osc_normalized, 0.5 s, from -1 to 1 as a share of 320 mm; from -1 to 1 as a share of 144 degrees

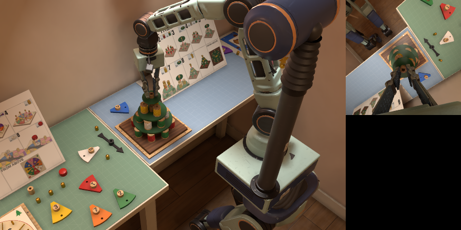R 456 153 207, -1 0 -100, 35 94 -1, 20. Base. Camera -401 780 1125, 54 -46 -70, -65 -76 0

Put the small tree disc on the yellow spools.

[0.001, 0.001, -0.067, 0.000, 0.000, 0.000, 0.81, 0.000, 0.000, 0.000]
